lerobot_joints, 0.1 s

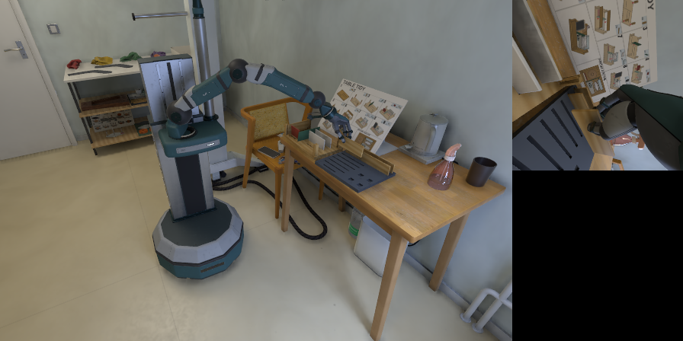R joints -62 50 66 17 -45, 437 669 861, 52 5 -85, -11 99 0, 1, tips 15 40 124, 24 55 125, 6 56 125. Torso joints 499. Base. Camera 1328 -183 1475, -76 34 -56, 42 91 -2
{"j1.pos": -61.6, "j2.pos": 50.5, "j3.pos": 65.6, "j4.pos": 17.1, "j5.pos": -45.3, "grip.pos": 1, "thumb_x.pos": 14.9, "thumb_y.pos": 39.6, "thumb_z.pos": 123.9, "index_x.pos": 23.9, "index_y.pos": 55.1, "index_z.pos": 125.3, "middle_x.pos": 6.1, "middle_y.pos": 55.5, "middle_z.pos": 125.1, "t1.pos": 498.9, "forward.pos": 0.0, "left.pos": 0.0, "turn_left.pos": 0.0}

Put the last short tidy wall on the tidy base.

{"j1.pos": -61.5, "j2.pos": 48.7, "j3.pos": 63.7, "j4.pos": 20.9, "j5.pos": -45.3, "grip.pos": 0, "thumb_x.pos": 17.2, "thumb_y.pos": 58.1, "thumb_z.pos": 116.3, "index_x.pos": 21.8, "index_y.pos": 46.5, "index_z.pos": 122.2, "middle_x.pos": 5.7, "middle_y.pos": 47.9, "middle_z.pos": 120.9, "t1.pos": 498.8, "forward.pos": 0.0, "left.pos": 0.0, "turn_left.pos": 0.0}
